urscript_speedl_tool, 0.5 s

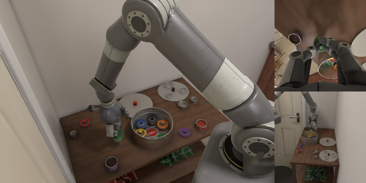R -131 760 629, 7 100 1, 21 -3 98, 10, tips 0 -14 174, 30 4 174, 0 19 179, -30 95 176. Base. Camera 870, -3 64 76, 100 4 0

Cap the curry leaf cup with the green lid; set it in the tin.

speedl(in_tool([-0.218, 0.082, -0.099, 0.02, -0.09, 0.45]), a=5)
rq_move(255)
set_thumb([0.000, 0.000, 0.000])
set_index([0.000, 0.000, 0.000])
set_middle([0.000, -0.001, -0.002])
set_ring([0.000, 0.000, 0.000])
set_base([0.000, 0.000, 0.000])
